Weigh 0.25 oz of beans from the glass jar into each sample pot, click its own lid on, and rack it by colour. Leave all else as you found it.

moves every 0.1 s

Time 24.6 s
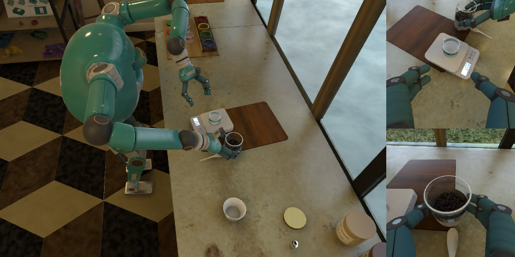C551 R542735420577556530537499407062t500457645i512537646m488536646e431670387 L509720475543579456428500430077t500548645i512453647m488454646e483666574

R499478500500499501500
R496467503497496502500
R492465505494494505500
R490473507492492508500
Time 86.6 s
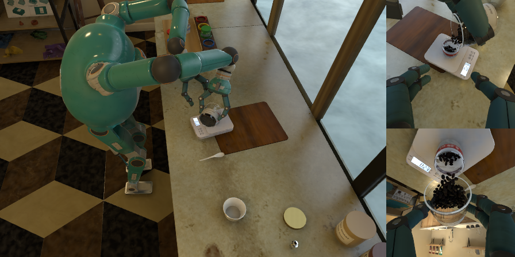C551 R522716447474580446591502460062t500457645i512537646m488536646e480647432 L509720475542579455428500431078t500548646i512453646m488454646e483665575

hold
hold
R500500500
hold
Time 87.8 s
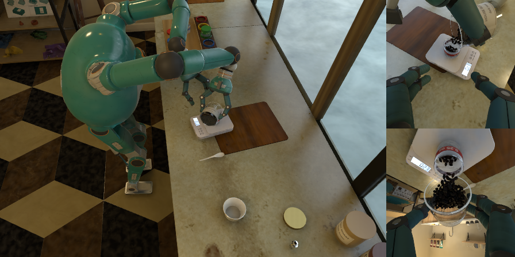C551 R522716448473579445591502459062t500457645i512537646m488536646e482648436 L509720475543579455428500431078t500548646i512453646m488454646e483665575

hold
hold
R501500503500500500500
hold
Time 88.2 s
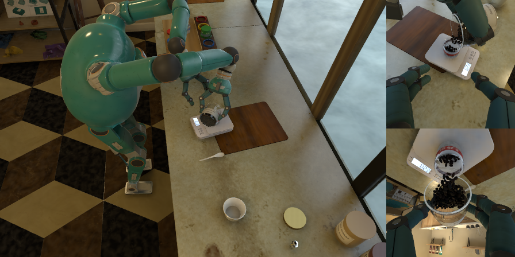C551 R522716448474580446591502460062t500457645i512537646m488536646e480647433 L510720475542579455428500431078t500548646i512453646m488454646e483666575

hold
hold
hold
R501500500
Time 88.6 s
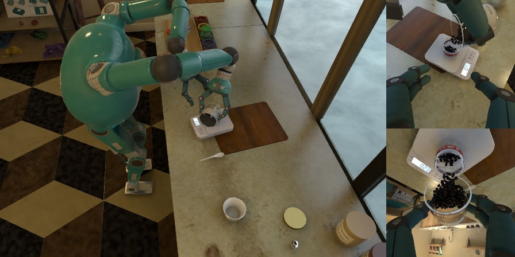C551 R522716447474580446591502460062t500457645i512537646m488536646e480647433 L509720475543579455428500431078t500548646i512453646m488454646e483665575

R502499502495500503500
R504496507484500508500
R503497507486500507500
R499500500504500498500
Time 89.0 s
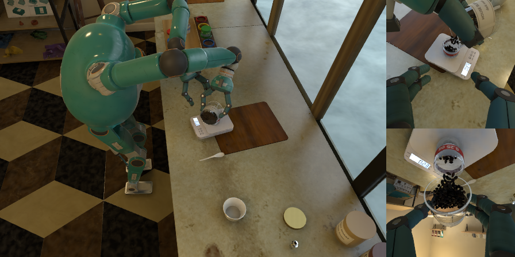C551 R523715449469570436591503459062t500457645i512537646m488536646e485649442 L510720475542579455428500431078t500548646i512453646m488454646e483666575

R496502492515500492500
R496501493511500494500
hold
hold
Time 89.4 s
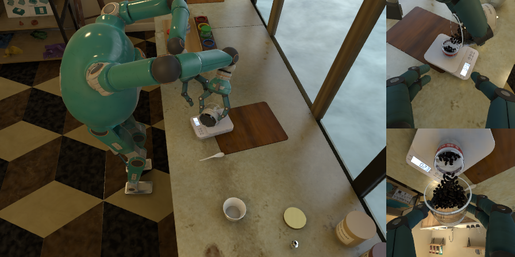C551 R522716447474580446591502459062t500457645i512537646m488536646e480648433 L509720474543579455428500431078t500548646i512453646m488454646e483665575

hold
hold
hold
hold
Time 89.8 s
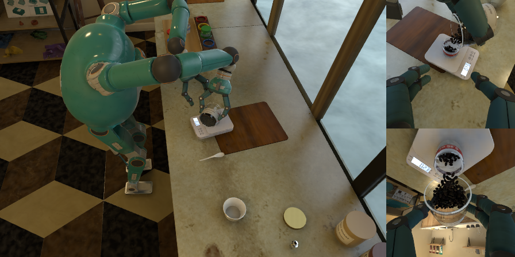C551 R522716447474580446591502459062t500457645i512537646m488536646e480647433 L509720474543579455428500431078t500548646i512453646m488454646e483665575

R503498505488500506500
R505496509480500510500
R502499504495500503500e506500514
R496502494514500493500
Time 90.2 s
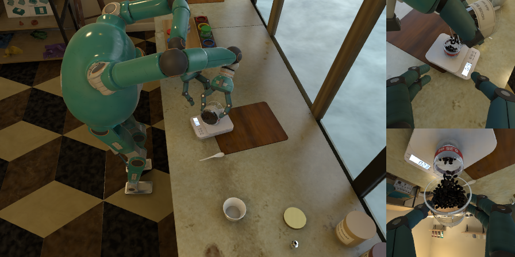C551 R523715449470573438591503459062t500457645i512537646m488536646e485649441 L510720475542579455428500431078t500548646i512453646m488454646e483666575

R494501492515500492500
R497501496
hold
hold
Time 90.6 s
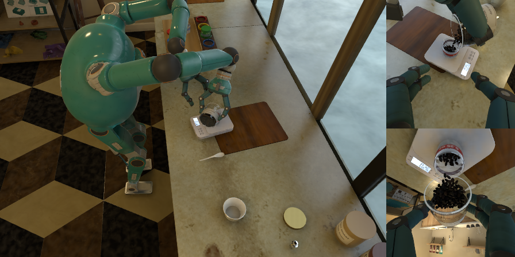C551 R522716447474580446591502459062t500457645i512537646m488536646e480647433 L509720475542579455428500431078t500548646i512453646m488454646e483665575

hold
hold
hold
hold
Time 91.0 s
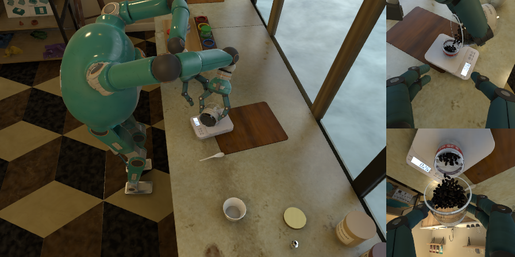C551 R522716447474580446591502459062t500457645i512537646m488536646e480647433 L509720475543579455428500431078t500548646i512453646m488454646e483665575

hold
R499500498504500498500
R497499496508500496500
R496499493511500494500
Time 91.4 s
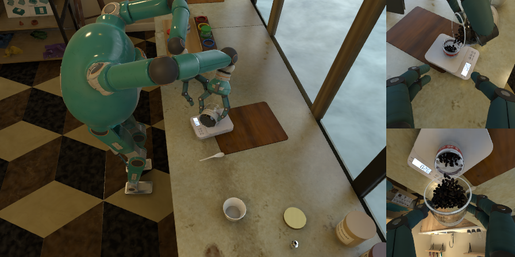C551 R521716446477585452591502460062t500457645i512537646m488536646e478647430 L509720475543579455428500431078t500548646i512453646m488454646e483665575

R496500492514500493500
R496500493516500493500
R496500494517500492500
R497501494517500492500
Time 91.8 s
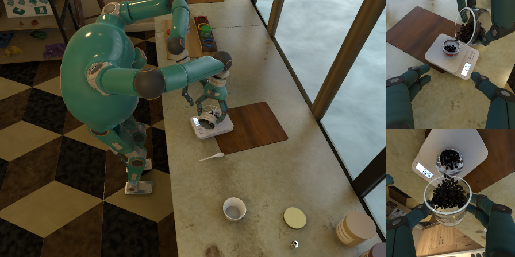C551 R520717444487596474592501460062t500457645i512537646m488536646e469648416 L509720475542579455428500431078t500548646i512453646m488454646e483665575

R497501493517500491500 L500498499
R494500489517500491500 L503490496501500501500
R491498482517500492500 L508483492503500502500
R487496474512500495500 L517485482506500505500
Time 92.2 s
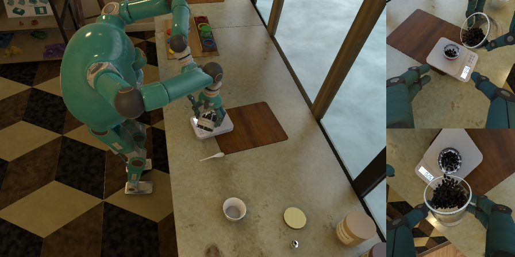C551 R517716438499600499592500460062t500457645i512537646m488536646e455654401 L512715472541581458428500431078t500548646i512453646m488454646e482664572

R484494469507500497500 L524492474508500507500
R486494472504500498500 L525499473508500508500
R490496479502500499500 L522504476507499507500
R493497485501500500500 L520507480506499505500
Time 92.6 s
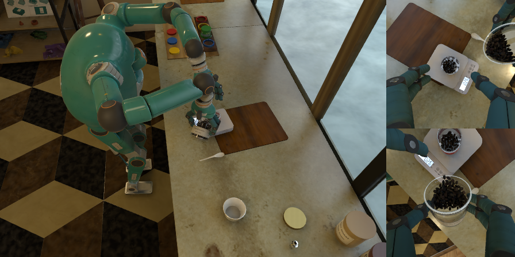C551 R512715427502600505592500460062t500457645i512537646m488536646e443660393 L522715461530590468428500431078t500548646i512453646m488454646e478667552

R496497492 L516512486504500503500
R498498497500500500500 L510517491502500502500
L505513497
hold
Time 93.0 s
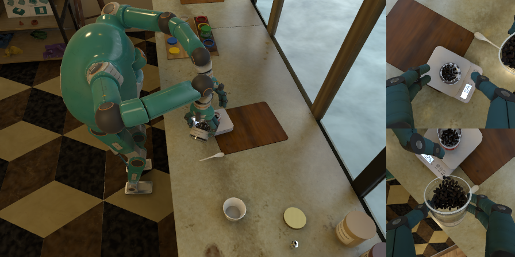C551 R511714426502600505592500460062t500457645i512537646m488536646e441661392 L525721458528591470428499431078t500548646i512453646m488454646e474672541

hold
hold
L501500500
hold
R501500501
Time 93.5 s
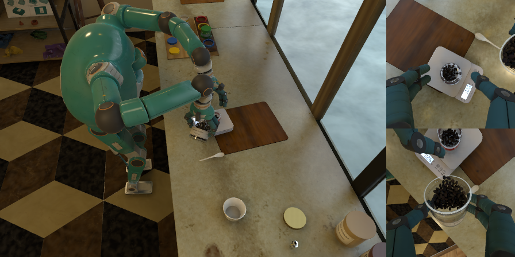C551 R511714426502600505592500460062t500457645i512537646m488536646e441661392 L525721458528591470428500431078t500548646i512453646m488454646e474672541

hold
hold
hold
L500509498t500492500i500508500m500508500
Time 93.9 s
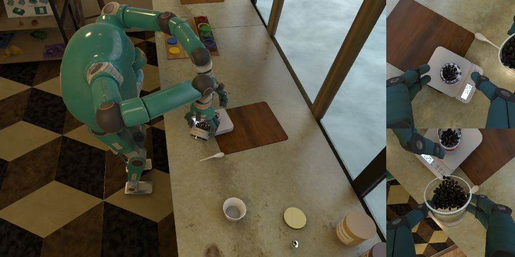C551 R512714426502600505592500460062t500457645i512537646m488536646e441661392 L525721458528591470428500431078t500548646i512453646m488454646e474672541

L499518496t500488500i500512500m500512500
L499520497t500488500i500512500m500512500
L500517499501500500500t500489500i500512500m500512500
L500514500t500488500i500512500m500512500
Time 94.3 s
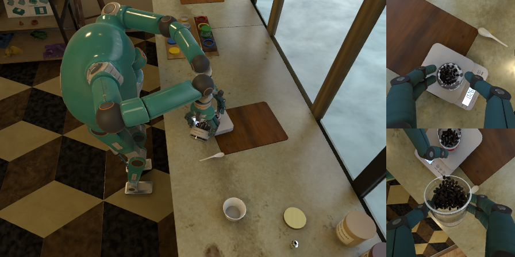C551 R512714426502600505592500460062t500457645i512537646m488536646e441661392 L525729457528591471428500431050t500534646i512467647m488467647e474676540

L500510500t500495500i500504500m500503500
L500505500t500496499i500501500m500502500
Lt500493498i500503499m500506499
Lt500490497i500507498m500509498
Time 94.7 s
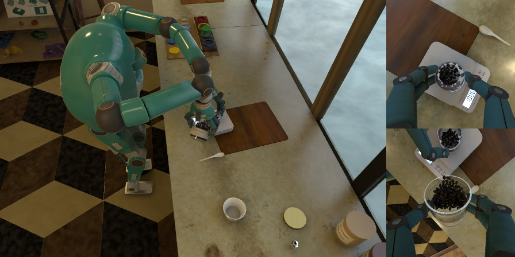C551 R512714426502600505592500460062t500457645i512537646m488536646e441661392 L525731457528591471428500431046t500532645i512469646m488468647e474678540

hold
L500501501t500489498i500509499m500511498
Li500508499
Lm500510498
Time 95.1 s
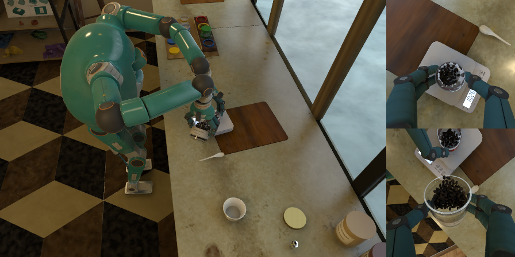C551 R512714426502600505592500460062t500457645i512537646m488536646e441661392 L525731457528591471428500431045t500532645i512470646m488469646e475677540

hold
hold
L500491503
L499481509
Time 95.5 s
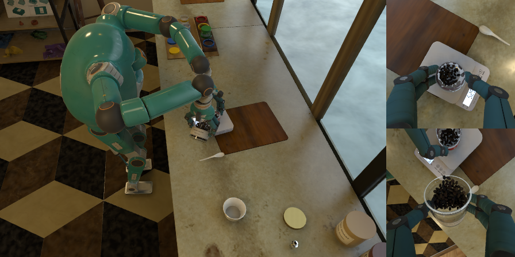C551 R512714426502600505592501460062t500457645i512537646m488536646e441661392 L525728458528591471428500431045t500532646i512470646m488469646e475677541

L496477522
R500499501 L493481535500499500500
L493487545
L492492550
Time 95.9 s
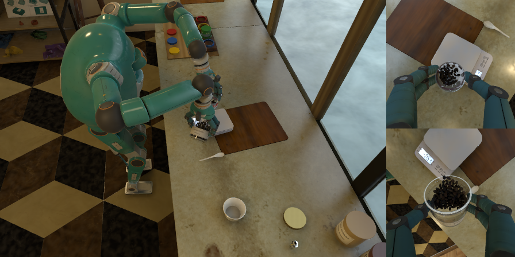C551 R512714426502600505592500460062t500457645i512537646m488536646e441661392 L522721474529591471428501430045t500532646i512470646m488469646e480669558

L491496552500499501500
L490499553
L491500553500499500500
L491500553
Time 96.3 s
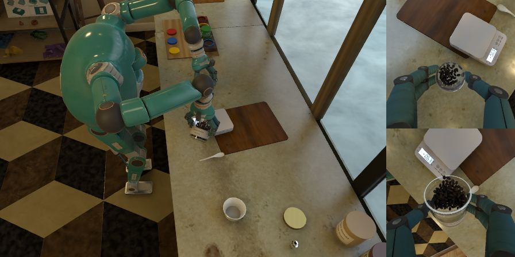C551 R512714426502600505592500460062t500457645i512537646m488536646e441661392 L518721496530591471430500429045t500532646i512470646m488469646e483666583

L491500552
L491500552500499501500
L491500552
L491500552501499501500
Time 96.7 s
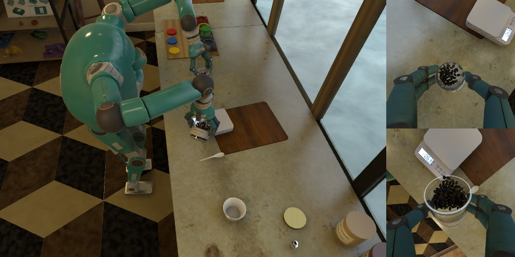C551 R512714426502600505592500460062t500457645i512537646m488536646e441661392 L513721519529591471430500428045t500532646i512470646m488469646e479666606

L491500552e480498547
L491500552e476498547
L491500553500499500500e472500546
L491500552e469502544
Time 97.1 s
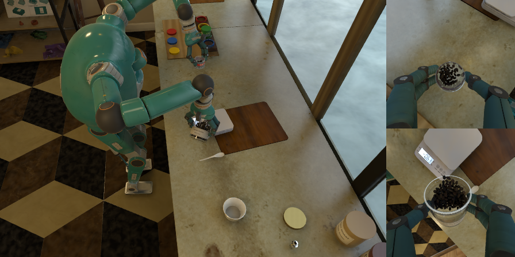C551 R512714426502600505592500460062t500457645i512537646m488536646e441661392 L509721542530591471431500427045t500532646i512470646m488469646e468666626

L491500552501499500500e466502541
L491501552e463502539
L491500552e460502536
L491500552500499501500e457501533
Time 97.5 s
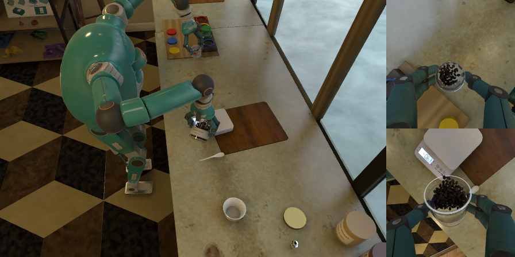C551 R512714426502600505592501460062t500457645i512537646m488536646e442661392 L504721564530591472432500427045t500532646i512470646m488469646e452667643

L491499552
L491501553501499500500
L491501553501499500500
L491501552
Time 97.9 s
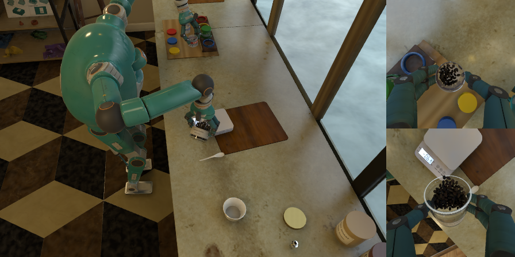C551 R512714426502600505592500460062t500457645i512537646m488536646e441661392 L500721587530591473433500426045t500532646i512470646m488469646e431667654

L491503552500499500500
L491506551
L492513548501499500500
L492520543501499501500
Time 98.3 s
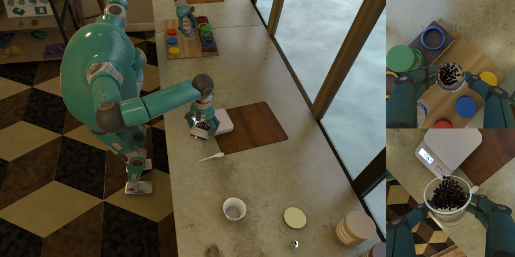C551 R512714426502600505592500460062t500457645i512537646m488536646e441661392 L496725608531591473434500425045t500532646i512470646m488469646e413667658

L495525531
L497527518
L499523508
L499517503
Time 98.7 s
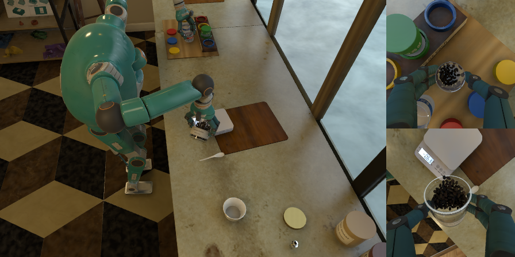C551 R512714426502600505592500460062t500457645i512537646m488536646e441661392 L494735616530591473434500425045t500532646i512470646m488469646e409668659

L500509500
hold
hold
hold
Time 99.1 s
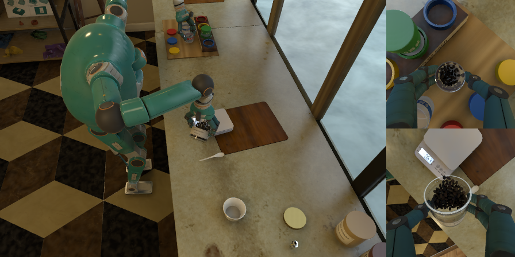C551 R512714426502600505592500460062t500457645i512537646m488536646e441661392 L494736616530591473434500425045t500531645i512470646m488469646e409668659

hold
hold
L499502500500500500500m500509499
Lt500498499i500499500m500501500
